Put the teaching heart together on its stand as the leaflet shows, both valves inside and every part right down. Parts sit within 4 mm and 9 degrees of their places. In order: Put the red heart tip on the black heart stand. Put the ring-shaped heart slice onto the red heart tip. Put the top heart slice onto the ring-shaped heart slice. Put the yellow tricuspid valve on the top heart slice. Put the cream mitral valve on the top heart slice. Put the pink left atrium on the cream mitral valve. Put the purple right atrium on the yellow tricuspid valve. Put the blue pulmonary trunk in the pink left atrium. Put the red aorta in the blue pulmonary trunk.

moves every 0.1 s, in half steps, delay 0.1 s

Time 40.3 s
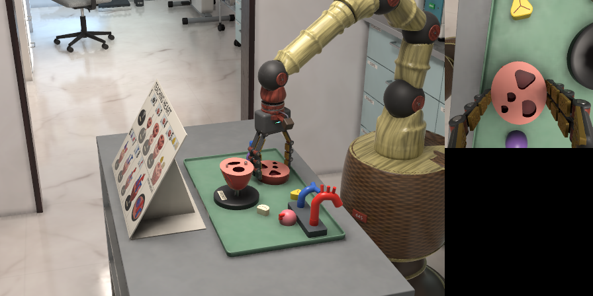C525 R536706663501600498413500452093e615596716

R495406494498476501490
R494394489499460498500
R490388482500440500500
R487396477502428499500e489492486
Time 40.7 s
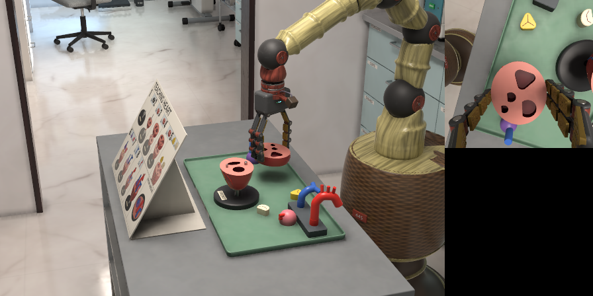C525 R535689661501600498424500435093e618592718

R487414474502420499500e482500481
R488434476502420499500e479502481
R488458476500418500500e479504481
R488472476500418500500
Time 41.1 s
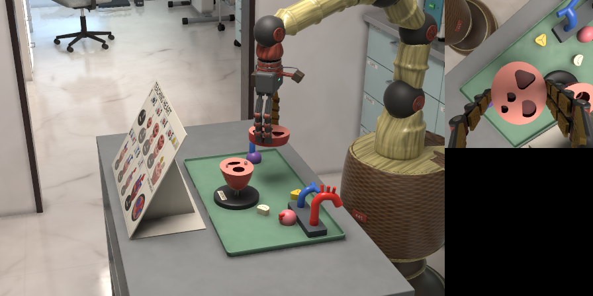C525 R533673656502600500470501405093e617590716

R488488479500418500500
R487494477500420500500
R490496478500420500500
R488496476500420500500
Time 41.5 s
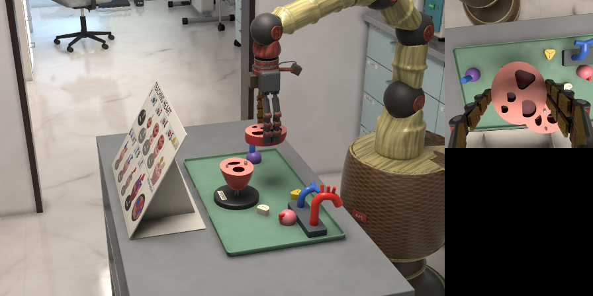C525 R530671651502600501527501404093e613591712

R490496478498418501500
R487496477498418501500
R488496479498418501500
R488496479500420500500
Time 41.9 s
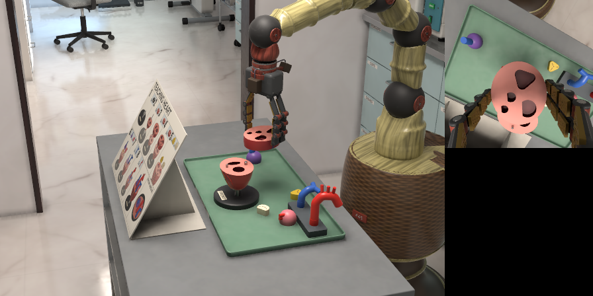C525 R528671646500600502575501434093e611592709

R491496479500420500500
R492496481500420500500
R492494484497422500500
R491496486497426500500
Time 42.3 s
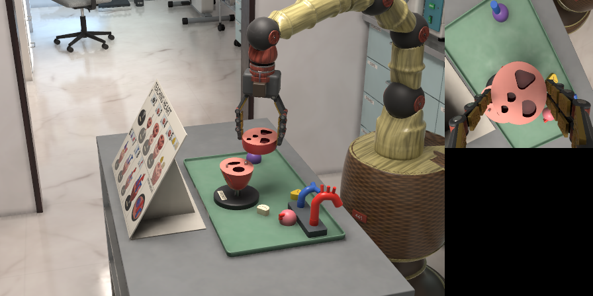C525 R526671641499600502599501485093e608593706

R492496491498440501500
R497496493500458500500
R498496494500478500500
R497496493
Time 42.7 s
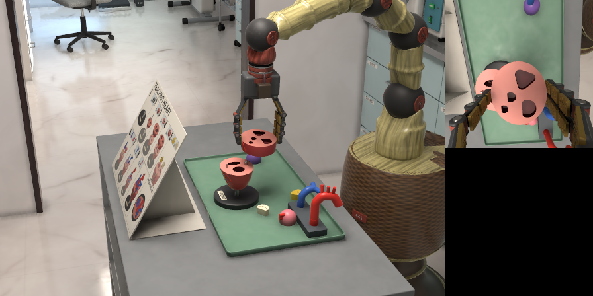C525 R525671638499600501597501523093e607594704

R496496495
R497494497
Re490516490
hold
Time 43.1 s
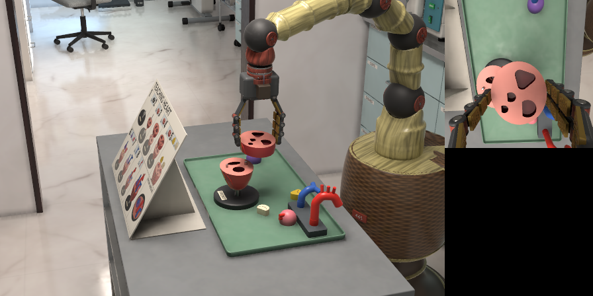C525 R524671637498600501597501524093e606595703

hold
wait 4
R498496504
hold
hold
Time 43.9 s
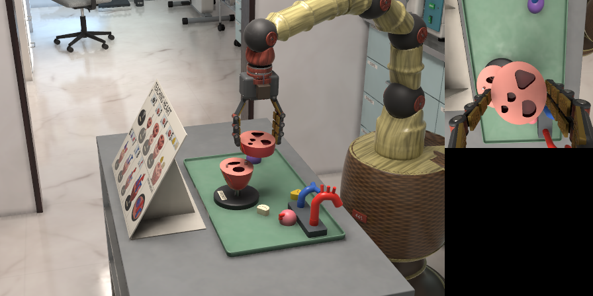C525 R524671637498600501597501524093e606595703

hold
R482496497
R461498488
R442504483
R440510480
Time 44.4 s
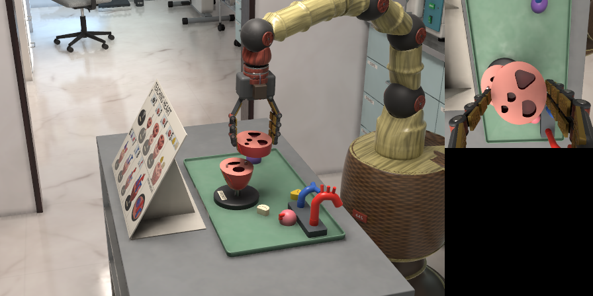C525 R520671636498600501597501524093e602597701

R455514485
R477516493
R493514501
R500508503
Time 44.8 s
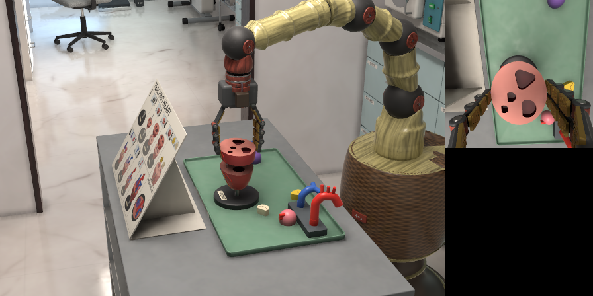C525 R510675632499600501597501524093e594602696

R500504503
R500502503
hold
hold
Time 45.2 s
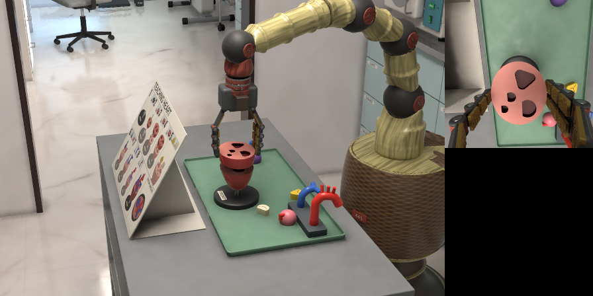C525 R510677632498600501597501524093e594603696

hold
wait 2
R501498502
R501504502499500498500
R501508502
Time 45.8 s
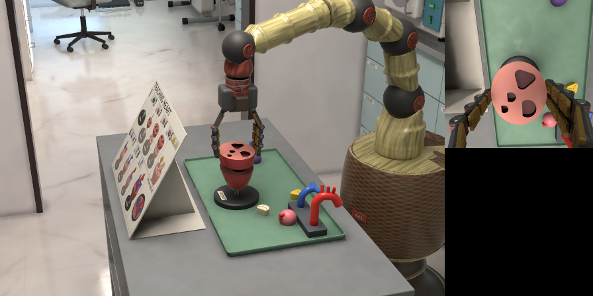C525 R510677632498600500597501524093e594603696

R500506503
R500502503
R501502504
R501502504
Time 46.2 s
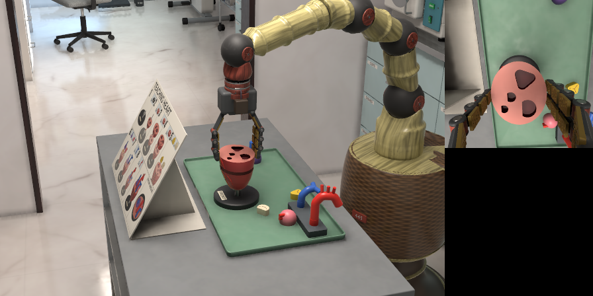C525 R510679632499600500597501524093e594603696

R500504503
R500506503
R500508503
R501508502
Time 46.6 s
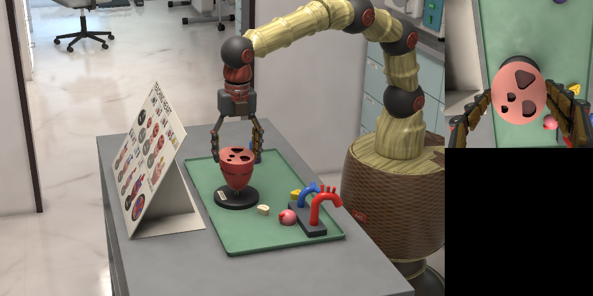C525 R510681632499600500597501524093e594604696

hold
R500496503
R500496503
hold
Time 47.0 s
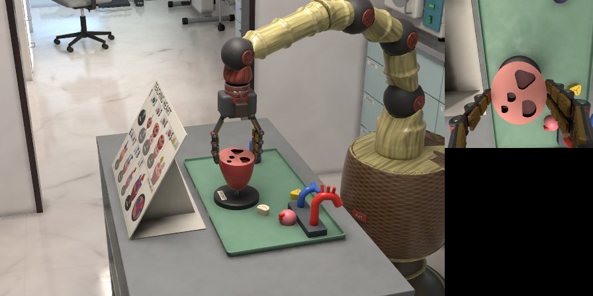C525 R510681632499600500597501524093e593604695

hold
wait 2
R501498502498500501513
hold
hold
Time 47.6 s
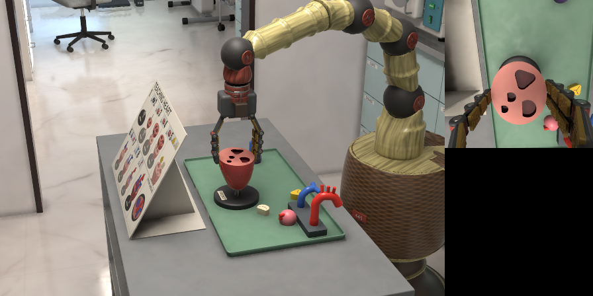C525 R510681632499600500597501524093e594604696

hold
hold
hold
hold
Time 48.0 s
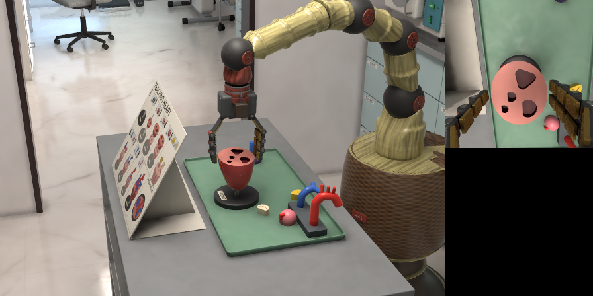C525 R510681632499600500597501524106e594604696

hold
R503468497
R509444492500500500460
R539440491500502500460
R575464493502504499460
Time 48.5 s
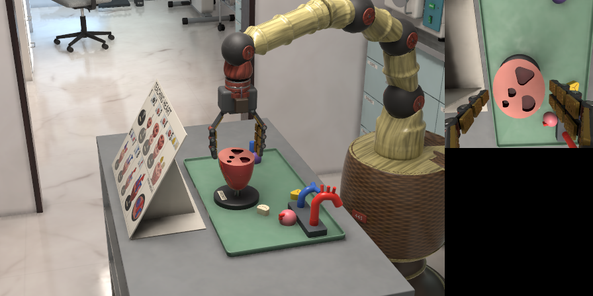C525 R510678631499600500597501524106e594603696

R601480495503506500500
R611492497503506500460
R611514500502506499460
R602536499502506499460
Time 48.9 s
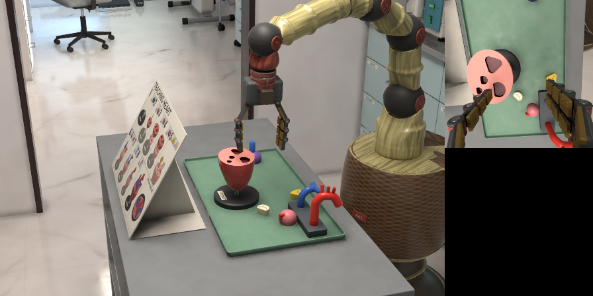C525 R529672630498600501598502521091e607595700

R585560500502506499464
R567572500
R544566503500502497500
R528548503500502497500
